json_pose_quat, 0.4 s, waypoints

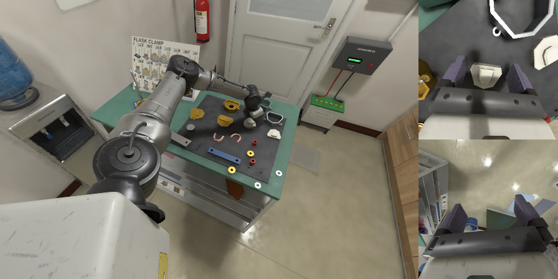R 479 -335 299, 0 0 -100, 0 -100 0, 94. L 479 660 43, 32 10 -94, 29 -96 0, 82. Base. Head 83 53. Camera 169 74 675, 7 60 -80, 99 -12 0
{"right": {"position": [0.479, -0.335, 0.299], "rotation": [0.000, 1.000, 0.000, 0.000], "gripper": 0.094}, "left": {"position": [0.479, 0.660, 0.043], "rotation": [0.025, -0.975, -0.142, -0.170], "gripper": 0.082}, "base": [0.000, 0.000, 0.000], "head": [1.450, 0.920]}

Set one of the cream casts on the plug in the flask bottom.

{"left": {"position": [0.479, 0.660, 0.032]}, "base": [-0.001, 0.000, 0.000], "head": [1.448, 0.920]}
